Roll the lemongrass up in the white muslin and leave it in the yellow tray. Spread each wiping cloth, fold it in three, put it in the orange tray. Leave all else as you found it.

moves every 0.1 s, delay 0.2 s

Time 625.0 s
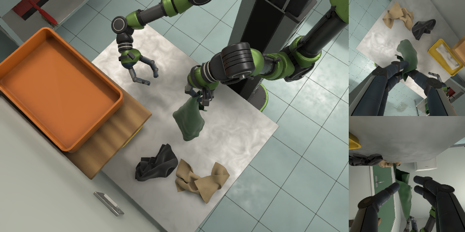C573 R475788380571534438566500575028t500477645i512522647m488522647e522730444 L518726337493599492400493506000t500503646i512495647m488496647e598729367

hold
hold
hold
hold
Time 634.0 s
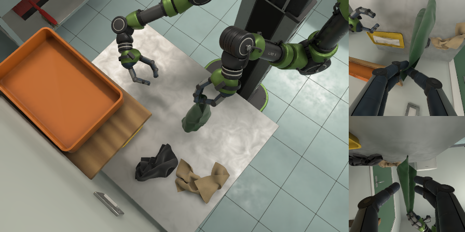C573 R475788380571534438566500575028t500477645i512522647m488522647e522730444 L520732337445581481558521421000t500503645i512496646m488495648e613730373

L500497502495509492500
L501499501
L501499501499502498500
hold
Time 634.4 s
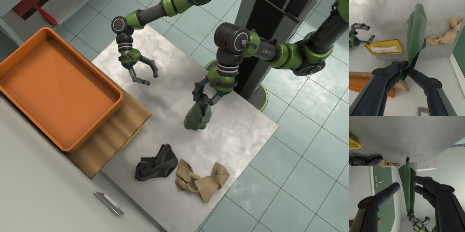C573 R475788380571534438566500575028t500477645i512522647m488522647e522730444 L520732337452586481549509414000t500503645i512496646m488495648e610730372

hold
hold
hold
hold
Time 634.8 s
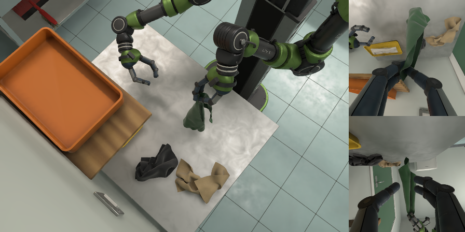C573 R475788380571534438566500575028t500477645i512522647m488522647e522730444 L520732337452586481549509413000t500503645i512496646m488495648e610730372

hold
hold
hold
hold
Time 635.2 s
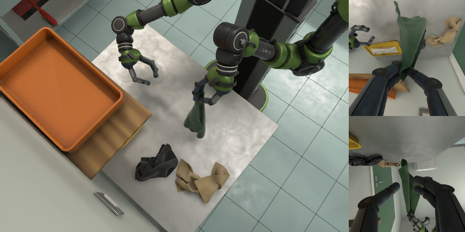C573 R475788380571534438566500575028t500477645i512522647m488522647e522730444 L520732337452586481549509413000t500503645i512496646m488495648e610730372

hold
hold
hold
hold
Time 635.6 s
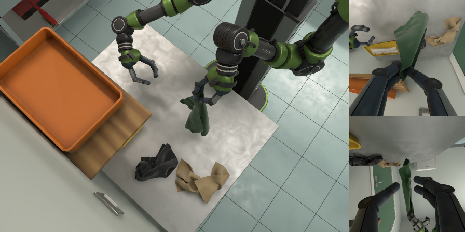C573 R475788380571534438566500575028t500477645i512522647m488522647e522730444 L520732337452586481549509413000t500503645i512496646m488495648e610730372

hold
hold
hold
hold
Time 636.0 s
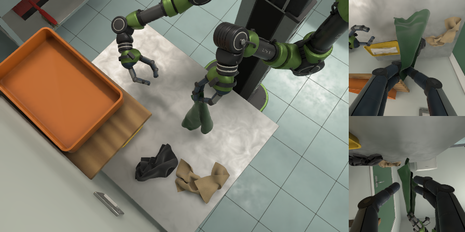C573 R475788380571534438566500575028t500477645i512522647m488522647e522730444 L520732337452586481549509413000t500503645i512496646m488495648e610730372

hold
hold
hold
hold
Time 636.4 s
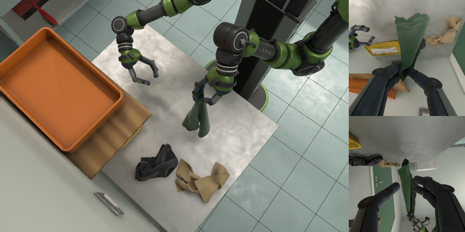C573 R475788380571534438566500575028t500477645i512522647m488522647e522730444 L520732337452586481549509413000t500503645i512496646m488495648e610730372

hold
hold
hold
hold
